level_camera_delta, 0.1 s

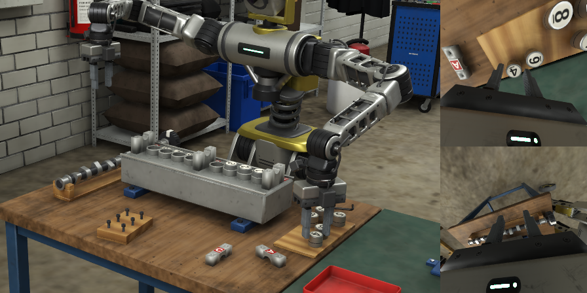R -334 511 2101, 0 100 0, 66 0 75, 40. L 245 692 1502, 0 100 1, 93 0 36, 42. Base. Camera 738, 1 31 95, 100 -4 0

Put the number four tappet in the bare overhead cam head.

R500500500 L500504500 B500500500
